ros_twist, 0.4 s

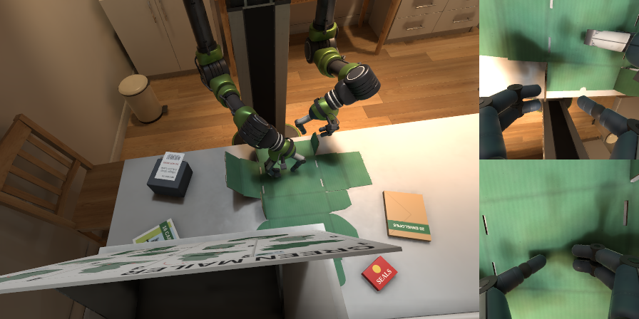R 510 39 7, 20 12 -97, 6 -99 -11, 35, tips 0 -26 130, 12 25 130, -12 25 130. L 409 142 89, 1 -21 -98, 4 -98 21, 48, tips 0 33 130, 12 -32 131, -12 -32 131. Base. Camera 965 -42 806, -55 -9 -83, 3 99 -12

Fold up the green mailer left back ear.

right_twist: {linear: {x: 0.000, y: 0.000, z: 0.000}, angular: {x: 0.00, y: 0.00, z: 0.00}}
right_gripper: {position: 0.044}
right_thumb: {thumb_x: 0.000, thumb_y: 0.000, thumb_z: 0.000}
right_index: {index_x: 0.000, index_y: 0.000, index_z: 0.000}
right_middle: {middle_x: 0.000, middle_y: 0.000, middle_z: 0.000}
left_twist: {linear: {x: 0.059, y: 0.045, z: -0.003}, angular: {x: 0.00, y: -0.07, z: 0.00}}
left_gripper: {position: 0.049}
left_thumb: {thumb_x: 0.000, thumb_y: 0.000, thumb_z: 0.000}
left_index: {index_x: 0.000, index_y: 0.000, index_z: 0.000}
left_middle: {middle_x: 0.000, middle_y: 0.000, middle_z: 0.000}
cmd_vel: {linear: {x: 0.000, y: 0.000}, angular: {z: 0.000}}
